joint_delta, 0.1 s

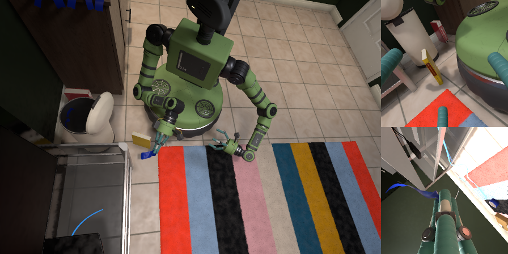R joints 34 2 -52 115 -21 -96 137, 542 10 437, 88 0 -47, -47 0 -88, 3. L joints -9 61 -16 83 -34 91 -114, 295 261 311, -9 -99 -7, -100 8 5, 102. Torso joints 164. Camera 785 84 1318, -44 3 -90, -36 91 21

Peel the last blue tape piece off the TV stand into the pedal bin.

R501499501501501498498497
